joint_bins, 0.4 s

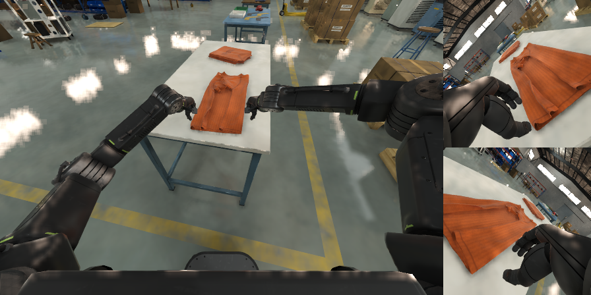R joints 105 33 -121 89 53 -39 73, 663 -125 954, 21 4 -98, 96 17 21, 32, tips 12 17 105, 18 61 105, 4 62 105, -10 62 102, -24 64 92. L joints 58 30 -51 89 33 -68 35, 663 135 952, 20 -3 -98, -96 17 -21, 32, tips 13 -17 105, 18 -61 105, 3 -61 105, -11 -62 102, -23 -64 92. Torso joints 693. Base. Head 0 50. Camera 131 2 1359, 64 0 -77, 0 -100 0

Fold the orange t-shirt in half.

128 128 128 128 128 128 128 103 128 128 128 128 128 128 128 128 128 128 128 128 128 128 128 128 128 128 128 128 128 128 100 128 128 128 128 128 128 128 128 128 128 128 128 128 128 128 128 125 199 109 128 128
